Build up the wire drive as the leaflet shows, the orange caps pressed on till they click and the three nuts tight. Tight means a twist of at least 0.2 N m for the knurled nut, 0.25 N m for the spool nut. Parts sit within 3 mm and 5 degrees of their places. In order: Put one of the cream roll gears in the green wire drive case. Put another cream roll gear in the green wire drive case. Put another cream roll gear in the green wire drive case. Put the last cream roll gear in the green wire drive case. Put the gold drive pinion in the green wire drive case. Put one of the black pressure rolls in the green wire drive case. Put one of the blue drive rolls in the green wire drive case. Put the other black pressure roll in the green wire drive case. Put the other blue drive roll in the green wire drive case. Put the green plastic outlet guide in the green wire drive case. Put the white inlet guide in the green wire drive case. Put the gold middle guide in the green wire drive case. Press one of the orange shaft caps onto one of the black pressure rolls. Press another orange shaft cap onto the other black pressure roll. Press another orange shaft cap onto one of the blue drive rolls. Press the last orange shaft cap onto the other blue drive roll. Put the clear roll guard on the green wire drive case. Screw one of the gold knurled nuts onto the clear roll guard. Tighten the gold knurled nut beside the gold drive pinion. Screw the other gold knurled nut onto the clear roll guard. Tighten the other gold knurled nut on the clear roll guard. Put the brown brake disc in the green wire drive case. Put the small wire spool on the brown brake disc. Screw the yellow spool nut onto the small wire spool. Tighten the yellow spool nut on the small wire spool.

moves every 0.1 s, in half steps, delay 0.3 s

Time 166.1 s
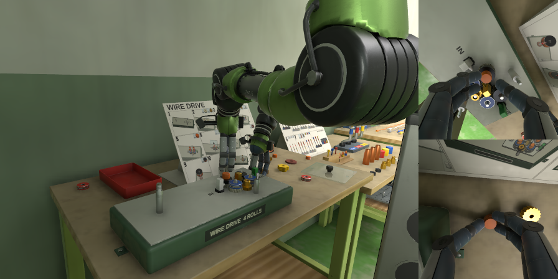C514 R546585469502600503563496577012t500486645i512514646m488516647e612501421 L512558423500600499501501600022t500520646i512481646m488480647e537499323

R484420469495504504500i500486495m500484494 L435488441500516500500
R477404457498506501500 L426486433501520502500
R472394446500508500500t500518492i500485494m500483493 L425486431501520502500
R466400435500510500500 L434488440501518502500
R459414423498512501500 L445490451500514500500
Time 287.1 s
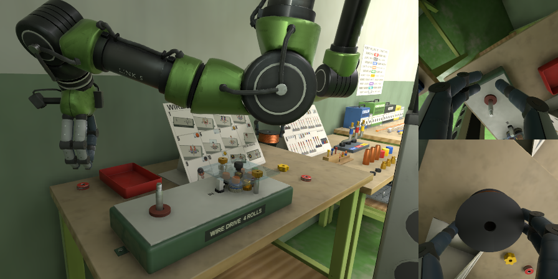C514 R572561544500600500598500479091t500448645i512556647m488555647e597501456 L437541376500600500495500600022t500520646i512481646m488480647e522503350

R468428376499490498500
R451442374499482498500
R437456374498476501500
R425468379498470501500
R417478382498470501500
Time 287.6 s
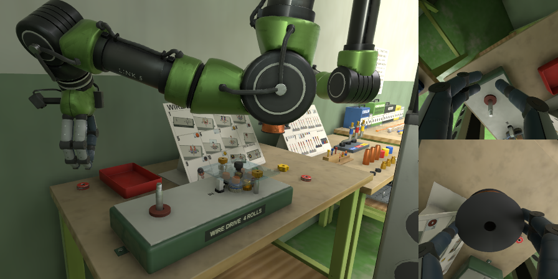C514 R568545519500600501599500483091t500448645i512556647m488556647e599503433 L437541376500600500495500600022t500520646i512481646m488480647e522503350

R414484384498470501500
R413488383498470501500
R411488384500468503500
R411490384500468503500
R411490384500468503500
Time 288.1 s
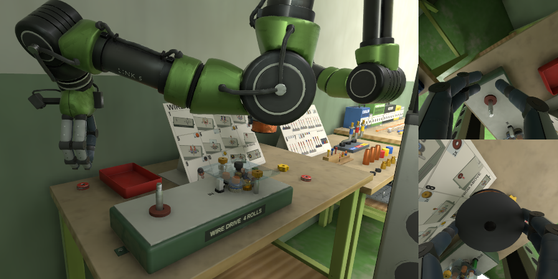C514 R552540495501600500600499503091t500448645i512556647m488556647e605502420 L437541376500600500495500600022t500520646i512481646m488480647e522503350

R411490384500470503500
R412492381498470501500
R412492381498468501500
R412492381498468501500
R412492381500470503500
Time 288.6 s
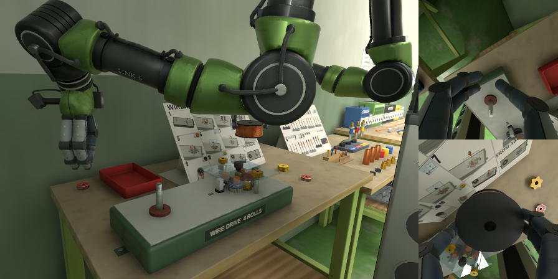C514 R534539471501600500597499525091t500448645i512556647m488556647e615501420 L437541376500600500495500600022t500520646i512481646m488480647e522503350

R412492381500474503500
R412494381500478503500
R413494380498482501500
R414496377498484501500
R415496376498486501500
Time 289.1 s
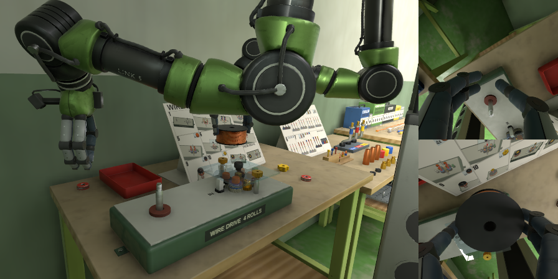C514 R515539447501600501590499545091t500448645i512556647m488556647e613502430 L437541376500600500495500600022t500520646i512481646m488480647e522503350

R418498376
R420498375498492504500
R420500375498494504500
R421502374498494504500
R423502375498494501500
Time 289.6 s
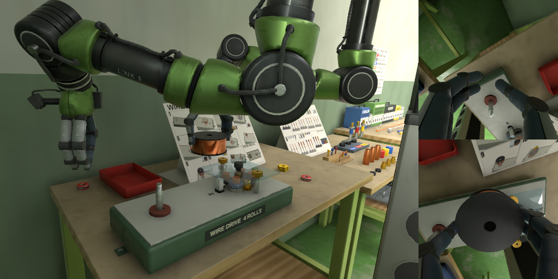C514 R498540423501600501585499553091t500448645i512556647m488556647e598503435 L437541376500600500495500600022t500520646i512481646m488480647e522503350

R424502377498494501500
R426502380498494501500
R434502394
R449504413500496503500
R465502441
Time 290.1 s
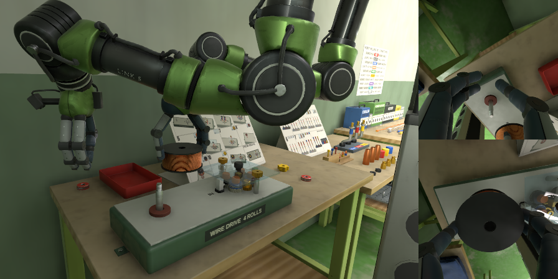C514 R481543397501600501582499557091t500448645i512556647m488556647e580501430 L437541376500600500495500600022t500520646i512481646m488480647e522503350

R483498468
hold
R500492497
hold
hold
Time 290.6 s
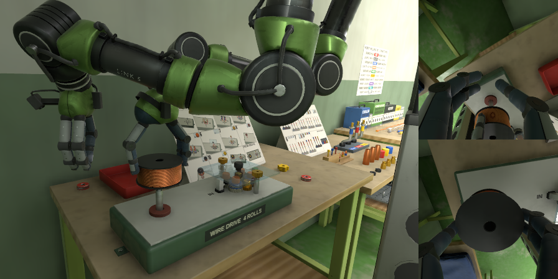C514 R472545383500600501581499558091t500448645i512555647m488556647e568497423 L437541376500600500495500600022t500520646i512481646m488480647e522503350

hold
hold
hold
R504490502
hold
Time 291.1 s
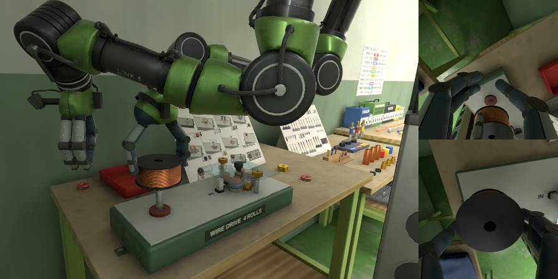C514 R472545383500600500581500558091t500448645i512556647m488556647e567497423 L437541376500600500495500600022t500520646i512481646m488480647e522503350

hold
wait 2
R503494498501500502500
R505496496505500504500
R505500496
R504502499
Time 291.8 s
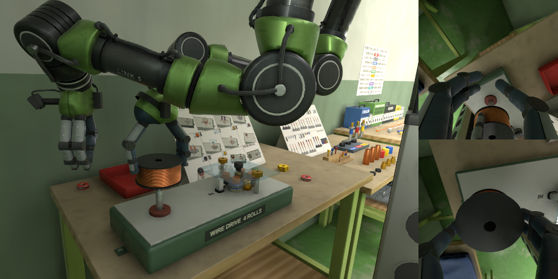C514 R472545383500600500581500558091t500448645i512556647m488556647e568497423 L437541376500600500495500600022t500520646i512481646m488480647e522503350

R504504499
R503506500501500502500
R503508500
R503506500
hold
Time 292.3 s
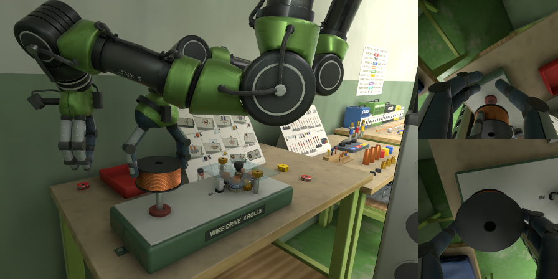C514 R472547383498600503581500558091t500448645i512556647m488556647e568497423 L437541376500600500495500600022t500520646i512481646m488480647e522503350

hold
hold
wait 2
R503506500
R503522500
R504538499
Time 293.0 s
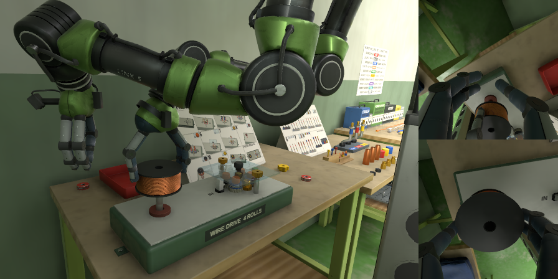C514 R472549383498600503581500558091t500448645i512556647m488556647e568497423 L437541376500600500495500600022t500520646i512481646m488480647e522503350

R504544499
R504542499
R503536500
R503526500
R504518499
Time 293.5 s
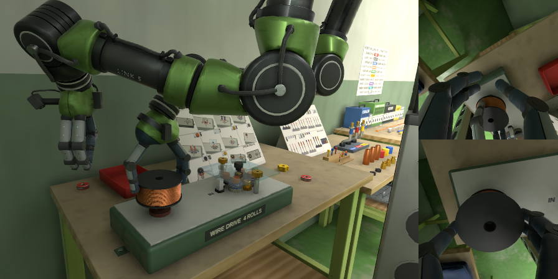C514 R472556383498600503581500558091t500448645i512556647m488556647e568497423 L437541376500600500495500600022t500520646i512481646m488480647e522503350

R504506499
hold
hold
R504500499t500521499i500483500m500481500
R504498499t500507500i500494500m500494500
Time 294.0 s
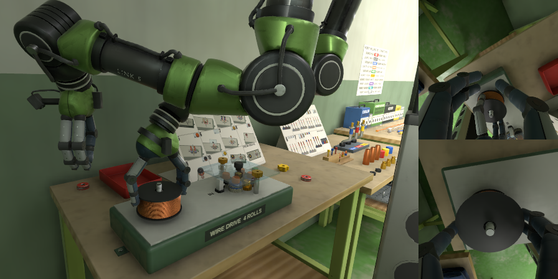C514 R472562383498600503581500558091t500448645i512556647m488556647e568497423 L437541376500600500495500600022t500520646i512481646m488480647e522503350

Rt500499500i500501500m500501500
Rt500498500i500502500m500502500
Rt500497500i500503500m500503500
Rt500496500i500504500m500504500
Rt500490500i500507500m500506500
Rt500493500i500505500m500503500
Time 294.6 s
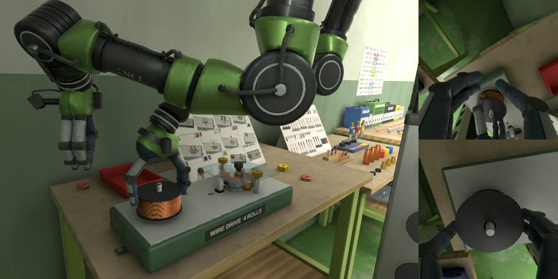C514 R472562383498600503581500558095t500446645i512558647m488558646e568497423 L437541376500600500495500600022t500520646i512481646m488480647e522503350

Ri500501500m500501500
Ri500498500m500499500
hold
R503496500
hold
hold
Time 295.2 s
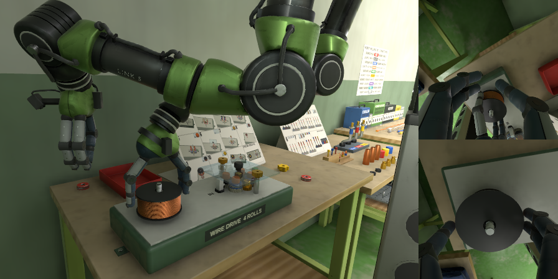C514 R472562383498600503581500558108t500437645i512562647m488562646e568497423 L437541376500600500495500600022t500520646i512481646m488480647e522503350

R503496500
R503494500
R503492500
R503474500499500498500
R503454500496500498500
R501438502495500496500
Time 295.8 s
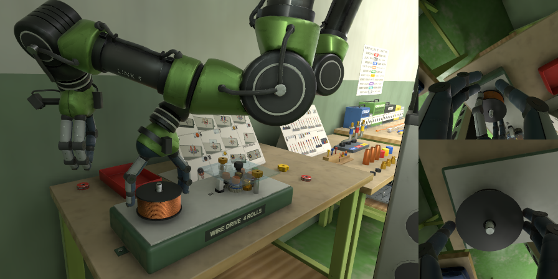C514 R472561383498600503581500558108t500437645i512562647m488562646e568497423 L437541376500600500495500600022t500520646i512481646m488480647e522503350

R502436503
R502452503
R503472500499500498500
hold
hold
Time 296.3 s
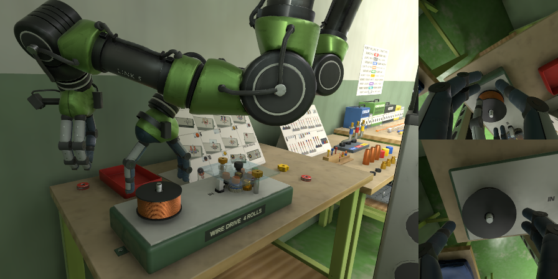C514 R472553383499600501581500558108t500437645i512562647m488562646e568497423 L437541376500600500495500600022t500520646i512481646m488480647e522503350

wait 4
R504500502
hold
hold
R518500517t500509500i500492500m500491500 L509506476
R535500536t500513500i500488500m500488500 L518516448
R559502561500502500500t500513500i500488500m500488500 L527526417500498500500
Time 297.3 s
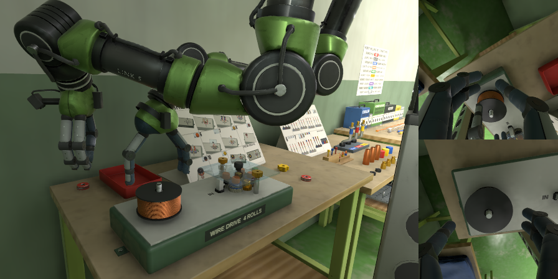C514 R472550383500600500581500558108t500437645i512562647m488562646e568497423 L437541376500600500495500600022t500520646i512481646m488480647e522503350

R574500577t500512500i500488500m500488500 L533532395
R586502590500504500500t500513500i500488500m500488500 L536538379
R592502598t500512500i500488500m500488500 L537540377500498500500
R595502601500504500500t500512500i500488500m500488500 L536540379
R595502601t500505500i500495500m500495500 L532538387
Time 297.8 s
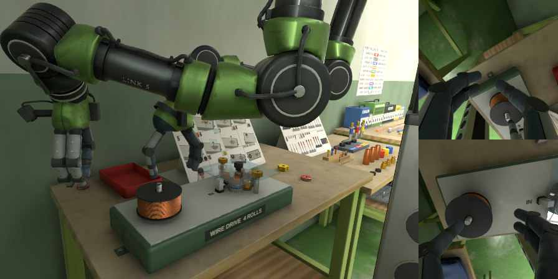C514 R481550393500600500582500558077t500453645i512547647m488547646e576500428 L441546362500600500494500600022t500520646i512481646m488480647e526503349

R595502601500504500500t500505500i500495500m500495500 L527530407
R595502601t500502500i500498500m500499500 L521522429
R596502603502504499500t500508498i500493499m500494499 L514512456
R596502603t500502500i500498500m500498500
R596502603502504499500t500508499i500494499m500493499
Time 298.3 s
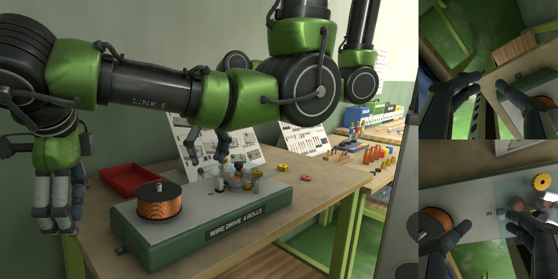C514 R500551413499600499583501556053t500465645i512536647m488535647e599503435 L447554339500600501493499600022t500520646i512481646m488480647e529503349

R595502601t500497501i500500501m500500501
R596502600502504499500
R595502601
R595504601502504499500i500501500m500501500
R595504601
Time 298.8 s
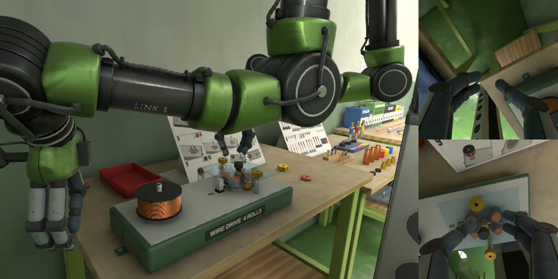C514 R520551435500600499584501554043t500470645i512531647m488531646e619501433 L448555335500600500493500600022t500520646i512481646m488480647e529503349

R595504601502504499500
R591502596502500499500
R573502580500488500500
R555502559500474500500
R541502544502464499500
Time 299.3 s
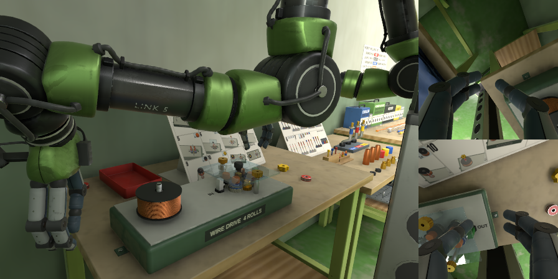C514 R540552456499600499586501551048t500467645i512532647m488532647e627497418 L448555335500600500493500600022t500520646i512481646m488480647e529503349

R535502539502458499500
R532502536502456499500
R535502539502460499500
R551502557500484497500
R570502575499510498500
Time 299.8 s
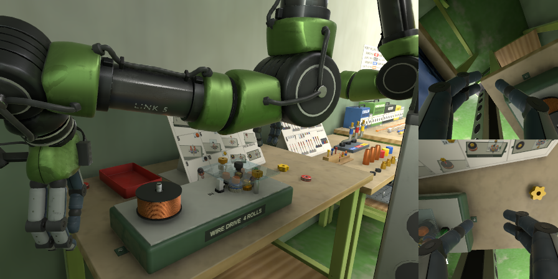C514 R550552467499600500573501568048t500467645i512532647m488532647e618498411 L448555335500600500493500600022t500520646i512481646m488480647e529503349

R572500578499532498500
R564502567499544498500
R554500557502548499500
R551504554502548499500
R558522559502530499500
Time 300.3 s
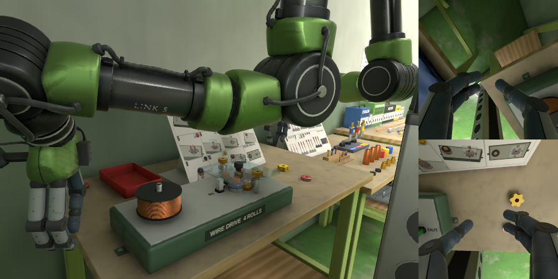C514 R562553480499600499572501569048t500467645i512532647m488532647e609500413 L448555335500600500493500600022t500520646i512481646m488480647e529503349

R560548562502510499500
R546578548502490499500
R526596528502478499500
R510592510502476499500
R503574500500480500500
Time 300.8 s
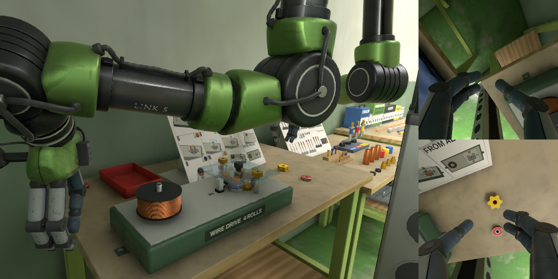C514 R573557492499600500586501551048t500467645i512532647m488532647e602501415 L448555335500600500493500600022t500520646i512481646m488480647e529503349

R503546498500488500500
hold
hold
hold
hold
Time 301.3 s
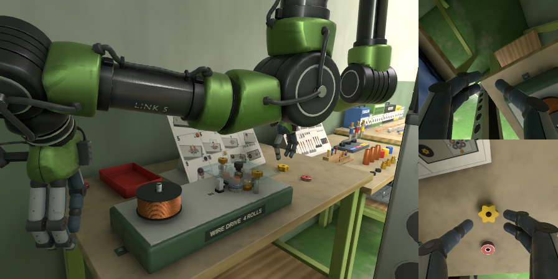C514 R575573494499600499578501562048t500467645i512532647m488532647e600502421 L448555335500600500493500600022t500520646i512481646m488480647e529503349

hold
hold
hold
L503498500
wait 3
R502520499502500499500
R500538497
R500550497
R500548497
R502538499
